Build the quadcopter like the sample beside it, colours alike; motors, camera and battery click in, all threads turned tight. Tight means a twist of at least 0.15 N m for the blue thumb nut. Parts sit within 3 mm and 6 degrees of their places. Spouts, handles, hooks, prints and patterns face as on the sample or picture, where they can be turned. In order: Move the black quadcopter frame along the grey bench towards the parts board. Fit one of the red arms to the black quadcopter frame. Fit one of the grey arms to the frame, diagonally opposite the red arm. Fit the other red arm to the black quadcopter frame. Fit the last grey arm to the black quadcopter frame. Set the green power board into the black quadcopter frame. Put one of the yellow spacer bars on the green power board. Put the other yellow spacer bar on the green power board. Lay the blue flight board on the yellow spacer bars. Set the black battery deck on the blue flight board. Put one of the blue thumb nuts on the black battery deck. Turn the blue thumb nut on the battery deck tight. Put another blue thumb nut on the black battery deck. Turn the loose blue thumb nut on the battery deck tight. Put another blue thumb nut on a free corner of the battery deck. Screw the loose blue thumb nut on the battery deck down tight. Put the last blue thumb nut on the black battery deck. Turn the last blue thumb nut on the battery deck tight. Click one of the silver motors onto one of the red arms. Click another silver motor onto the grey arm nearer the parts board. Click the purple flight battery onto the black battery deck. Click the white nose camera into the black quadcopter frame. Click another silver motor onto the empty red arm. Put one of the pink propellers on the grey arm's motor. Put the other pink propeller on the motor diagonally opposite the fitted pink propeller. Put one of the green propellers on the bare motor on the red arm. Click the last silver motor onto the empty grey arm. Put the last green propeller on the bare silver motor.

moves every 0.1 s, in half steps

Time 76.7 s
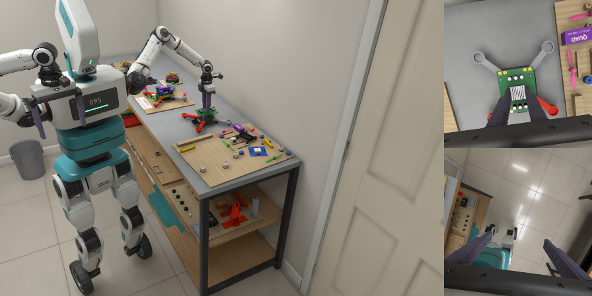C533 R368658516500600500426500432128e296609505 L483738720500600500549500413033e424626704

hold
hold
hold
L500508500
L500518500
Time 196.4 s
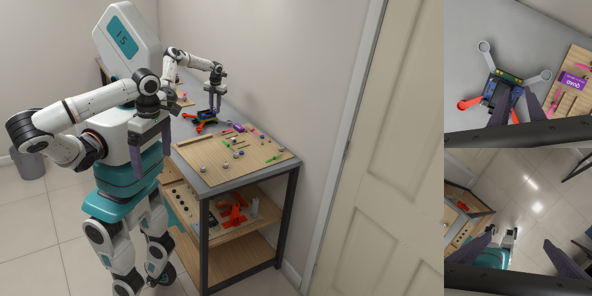C533 R453658469500600500454500411128e390610433 L496737716500600500593500462032e442643671

L500500500500392500500
L498500501500390500500
L500500500500390500500
L500500500500392500500e513486494
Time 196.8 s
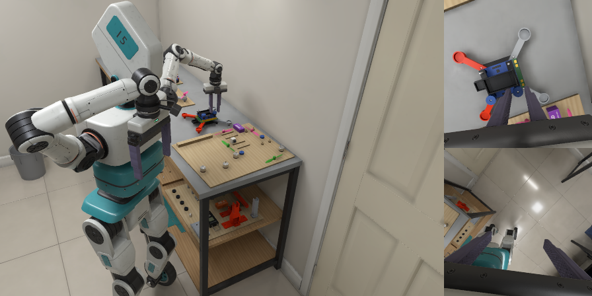C533 R453658469500600500454500411128e390610433 L496737717500600500591500542032e446638670

L500500500500392500500
L500500500500390500500
L502500499500390500500
L502502499500392500500e519484492
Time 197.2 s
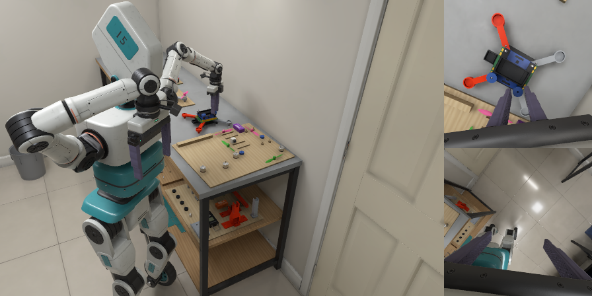C533 R453658469500600500454500411128e390610433 L496737717500600500540500592032e450635668

L500500500500392500500
L498502501500392500500
L500502500500398500500
L502502499500436500500
